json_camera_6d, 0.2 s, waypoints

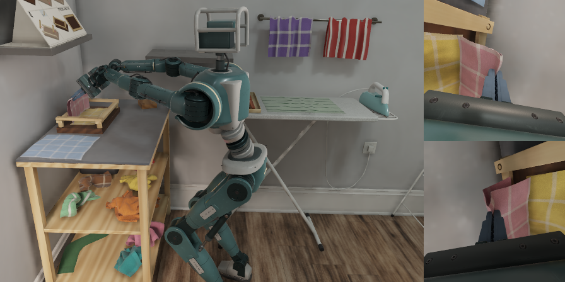R -665 -276 1925, -82 53 22, 58 76 31, 2. L -669 -212 1775, -81 53 23, -58 -75 -31, 2. Base. Camera 660, 3 -92 -39
{"right": {"position": [-0.665, -0.276, 1.925], "rotation": [0.007, -0.379, 0.925, 0.578, 0.756, 0.305], "gripper": 0.002}, "left": {"position": [-0.669, -0.212, 1.775], "rotation": [-0.007, 0.383, -0.924, -0.580, -0.754, -0.309], "gripper": 0.002}, "base": [0.000, 0.000, 0.000]}

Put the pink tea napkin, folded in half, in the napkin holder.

{"right": {"position": [-0.670, -0.273, 1.927], "rotation": [0.016, -0.378, 0.926, 0.562, 0.769, 0.304], "gripper": 0.000}, "left": {"position": [-0.674, -0.208, 1.775], "rotation": [-0.006, 0.382, -0.924, -0.564, -0.765, -0.312], "gripper": 0.000}, "base": [0.000, 0.000, 0.000]}
